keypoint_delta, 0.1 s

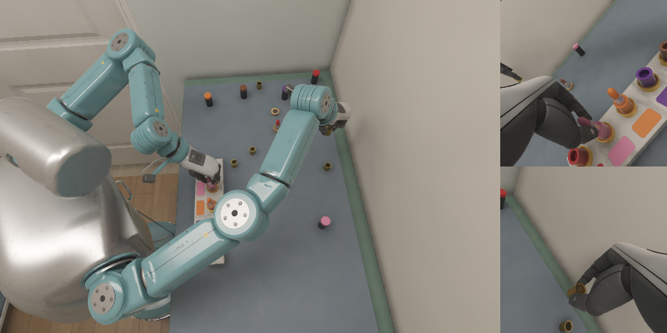R 205 656 430, 0 100 0, 92 0 40, 5, tips 15 33 124, 16 62 125, 7 45 62. L -136 711 303, 0 100 0, -99 0 12, 2, tips 16 -34 124, 17 -58 125, 7 -44 63. Base. Camera 799, -3 90 44, 100 3 0

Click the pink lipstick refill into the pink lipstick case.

R500500500504500502496500498t501516494i502484494m500500500 L500505500504500499496500501t504479492i502519493m500499500 B500500500
